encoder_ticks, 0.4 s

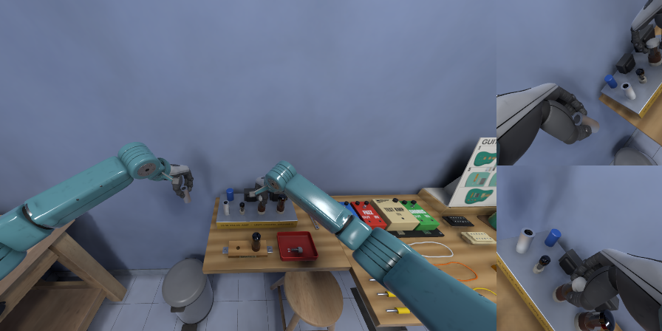R joints 56 13 -51 78 26 -74 34, 597 -67 118, -1 0 -100, 98 21 -1, 21, tips 15 28 124, 25 62 126, 6 65 125. L joints 67 44 -60 98 51 -73 36, 567 213 198, 0 0 -100, -98 21 0, 18, tips 15 -30 124, 24 -62 125, 7 -63 126. Torso joints 383. Base. Camera 133 -2 607, 82 -2 -57, -2 -100 0
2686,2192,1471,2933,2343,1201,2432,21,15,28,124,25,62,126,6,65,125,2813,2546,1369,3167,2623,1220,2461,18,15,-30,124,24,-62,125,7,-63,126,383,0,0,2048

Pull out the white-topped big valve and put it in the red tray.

2690,2229,1492,3008,2379,1164,2454,5,19,60,111,21,44,119,6,50,119,2813,2545,1368,3168,2622,1220,2462,4,16,-40,121,23,-58,124,7,-58,124,384,0,0,2048
